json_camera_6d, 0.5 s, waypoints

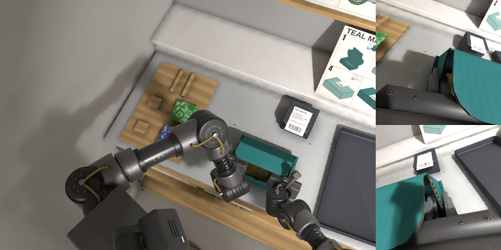R 374 171 1521, 39 -41 82, 88 43 -21, 24. L 192 97 1566, 36 -42 83, 92 30 -24, 2. Base. Camera 1574, -5 -43 -90
{"right": {"position": [0.374, 0.171, 1.521], "rotation": [0.264, -0.806, -0.529, 0.880, 0.425, -0.209], "gripper": 0.024}, "left": {"position": [0.192, 0.097, 1.566], "rotation": [0.147, -0.854, -0.499, 0.923, 0.299, -0.242], "gripper": 0.002}, "base": [0.000, 0.000, 0.000]}

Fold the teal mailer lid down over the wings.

{"right": {"position": [0.367, 0.192, 1.506], "rotation": [0.220, -0.893, -0.392, 0.938, 0.304, -0.167], "gripper": 0.024}, "left": {"position": [0.192, 0.096, 1.566], "rotation": [0.148, -0.855, -0.496, 0.924, 0.299, -0.240], "gripper": 0.000}, "base": [0.000, 0.000, 0.000]}
